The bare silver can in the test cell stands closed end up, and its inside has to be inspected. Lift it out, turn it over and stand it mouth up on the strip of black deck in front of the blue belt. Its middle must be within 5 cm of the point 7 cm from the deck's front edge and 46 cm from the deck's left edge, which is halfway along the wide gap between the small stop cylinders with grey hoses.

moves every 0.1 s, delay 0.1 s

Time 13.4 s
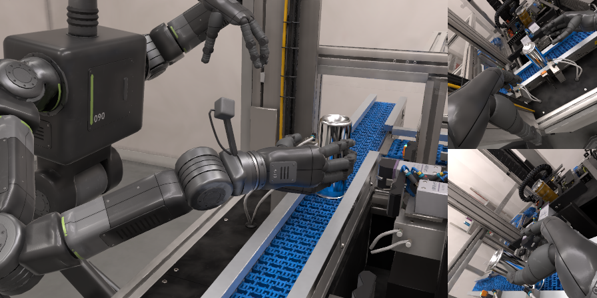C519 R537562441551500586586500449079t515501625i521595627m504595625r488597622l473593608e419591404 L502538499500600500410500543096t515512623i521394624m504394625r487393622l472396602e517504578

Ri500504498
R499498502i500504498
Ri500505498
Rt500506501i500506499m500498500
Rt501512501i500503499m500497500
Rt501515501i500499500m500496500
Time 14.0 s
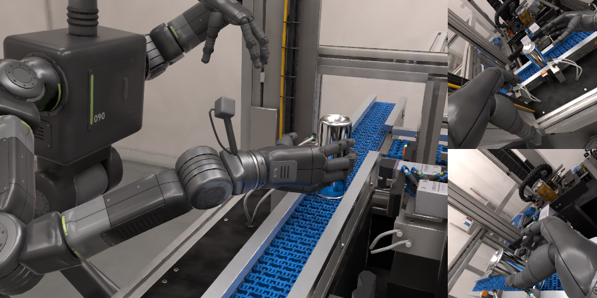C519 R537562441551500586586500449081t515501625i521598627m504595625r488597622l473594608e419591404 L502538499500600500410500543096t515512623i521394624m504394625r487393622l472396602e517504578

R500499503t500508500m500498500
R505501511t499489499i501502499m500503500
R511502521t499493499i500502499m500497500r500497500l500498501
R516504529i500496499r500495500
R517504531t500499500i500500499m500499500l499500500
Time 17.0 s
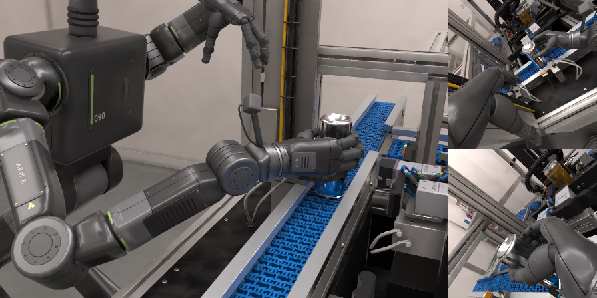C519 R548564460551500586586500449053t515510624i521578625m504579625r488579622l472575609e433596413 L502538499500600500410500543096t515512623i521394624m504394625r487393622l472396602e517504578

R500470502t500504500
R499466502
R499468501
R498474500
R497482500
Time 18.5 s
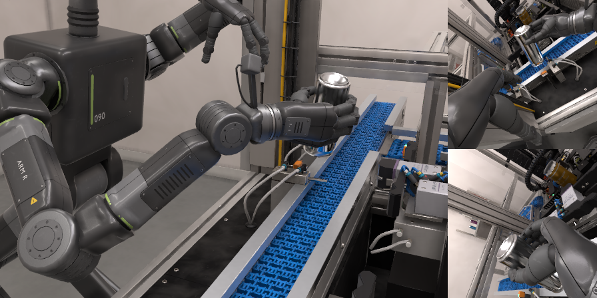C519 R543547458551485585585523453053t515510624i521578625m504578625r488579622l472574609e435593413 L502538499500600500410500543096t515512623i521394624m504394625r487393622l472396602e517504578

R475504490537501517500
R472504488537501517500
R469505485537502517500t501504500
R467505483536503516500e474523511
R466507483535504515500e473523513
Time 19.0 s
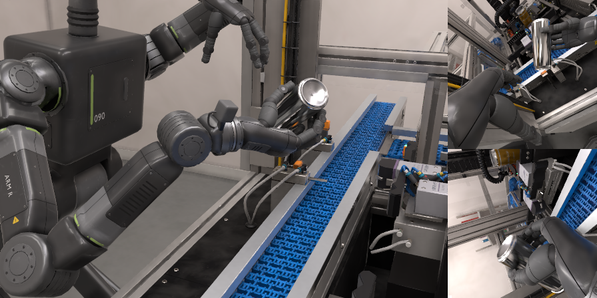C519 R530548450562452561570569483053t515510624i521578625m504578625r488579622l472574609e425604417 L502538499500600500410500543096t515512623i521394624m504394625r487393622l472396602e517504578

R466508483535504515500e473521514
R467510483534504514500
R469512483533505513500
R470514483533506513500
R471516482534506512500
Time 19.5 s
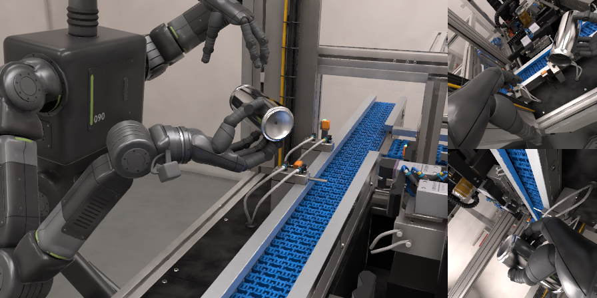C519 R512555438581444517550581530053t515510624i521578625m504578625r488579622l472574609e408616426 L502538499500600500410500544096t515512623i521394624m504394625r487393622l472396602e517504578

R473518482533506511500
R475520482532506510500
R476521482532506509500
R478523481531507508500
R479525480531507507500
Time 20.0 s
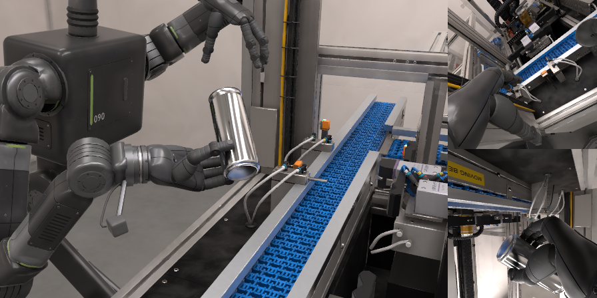C519 R499566427589460479543560568053t515510624i521578625m504578625r488579622l472574609e395623438 L502538499500600500410500543096t515512623i521394624m504394625r487393622l472396602e517504578

R480526481531506507500
R483526482531506506500
R485526483530506505500
R488525486528505503500
R490525488526504502500
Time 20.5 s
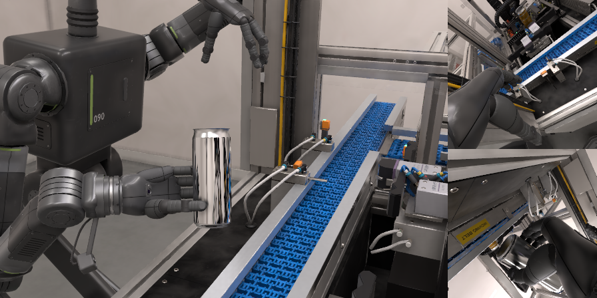C519 R490581417588487455547521586053t515510624i521578625m504578625r488579622l472574609e388627451 L502538499500600500410500543096t515512623i521394624m504394625r487393622l472396602e517504578

R493524490521503501500e489501515
R495523492515502501500e483498507
R497522495509501501500e484498505
R498520497504501500500
R499517499
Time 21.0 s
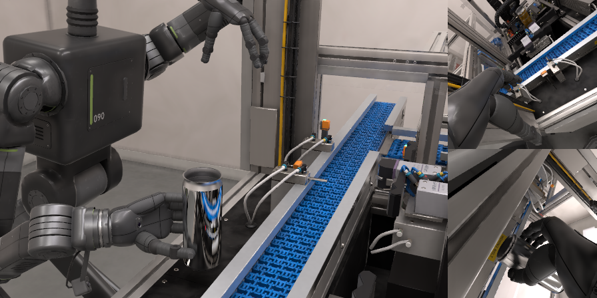C519 R488594413587500451549500587053t515510624i521578625m504578625r488579622l472574609e381627457 L502538499500600500410500543096t515512623i521394624m504394625r487393622l472396602e517504578

R500515500
R500511501e495499503
R500509501e492498498
R500507500e491497495
R500506500e492497495
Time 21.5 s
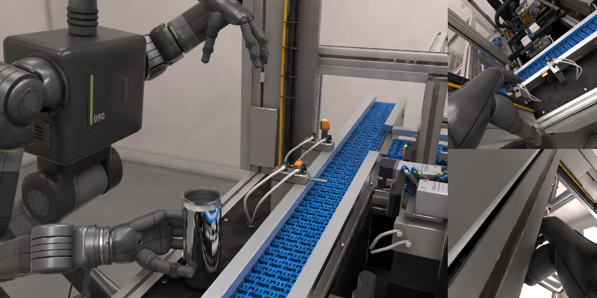C519 R488600413587500450550500587053t515510624i521578625m504578625r488579622l472574609e379627459 L502538499500600500410500543096t515512623i521394624m504394625r487393622l472396602e517504578

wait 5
R500500500
hold
hold
Rt501502500i500498500
Rt501500500i501500500m500499500
Rt500499500i500501500m500501500r500501500l500501500
Rt500498500i500502500m500502500r500502500l500502500
Rt500498500i500503500m500503500r500503500l500503500
Rt500497500i500503500m500504500r500504500l500504500
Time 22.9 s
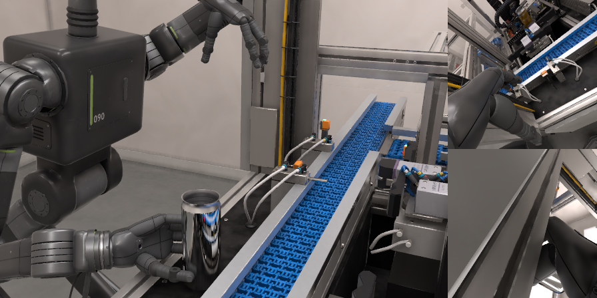C519 R488601413587500450550500587057t515508624i521580625m504580625r488580622l472576609e377626458 L502538499500600500410500543096t515512623i521394624m504394625r487393622l472396602e517504578

Rt500493500i500510500m500510500r500510500l500513500
Rt500495500l500514499
Rt500498500
hold
R497498502t500496500i500505500m500505500r500505500l500506498
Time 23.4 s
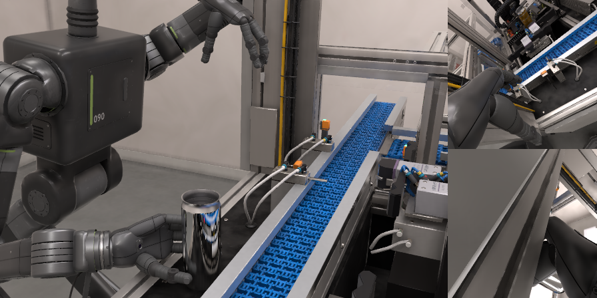C519 R488601413587500450550500587071t515503624i521589625m504590625r488590622l472590609e377626458 L502538499500600500410500543096t515512623i521394624m504394625r487393622l472396602e517504578

R492496505t500494500i500507500m500506500r500506500l500506498
R482492510l500505498
R472487515
R463482512
R457479504
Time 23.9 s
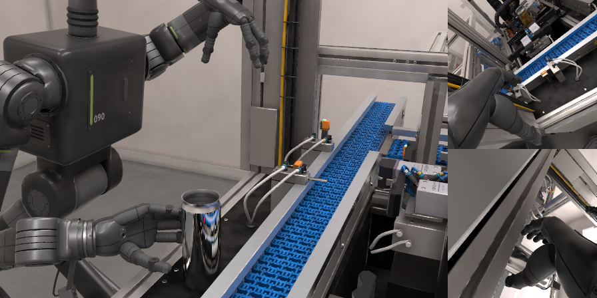C519 R479597417587500450550500587083t515497624i521596625m504595625r488596622l472595607e371624461 L502538499500600500410500543096t515512623i521394624m504394625r487393622l472396602e517504578

R458480495
R464483490
R475489490
R489495495
hold
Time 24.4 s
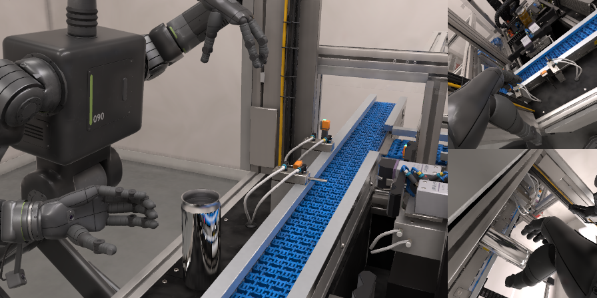C519 R461590415587500451549500587084t515497624i521596625m504595625r488596622l473595607e357618465 L502538499500600500410500543096t515512623i521394624m504394625r487393622l472396602e517504578

hold
R501499500
hold
hold
hold
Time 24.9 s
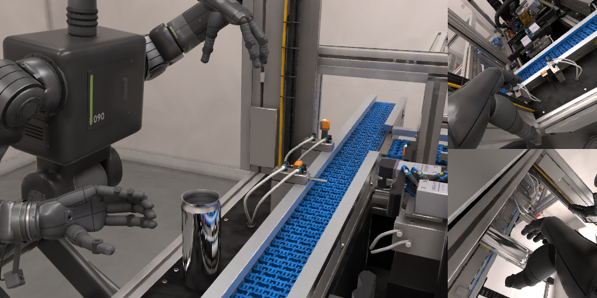C519 R461590415587500450550500587084t515497624i521596625m504595625r488596622l473595607e357618465 L502538499500600500410500543096t515512623i521394624m504394625r487393622l472396602e517504578

hold
hold
hold
hold
hold
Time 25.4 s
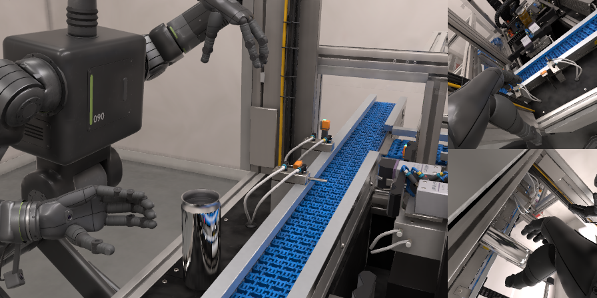C519 R461590415587500450550500587084t515497624i521596625m504595625r488596622l473595607e357618465 L502538499500600500410500543096t515512623i521394624m504394625r487393622l472396602e517504578

done
